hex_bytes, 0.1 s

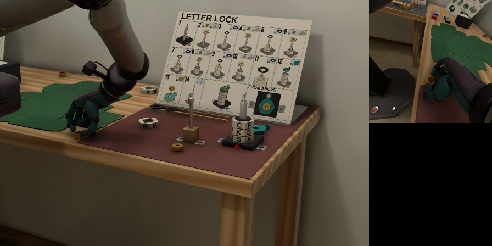R -264 458 1246, -26 93 -27, -72 0 69, 19, tips 17 23 106, 17 71 107, 6 43 75, -10 40 66, -21 39 59. Base. Camera 465, 0 32 95, 100 -1 0

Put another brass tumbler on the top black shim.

800800800800800800E0A800800800800800800800800800800800800800800800800800800
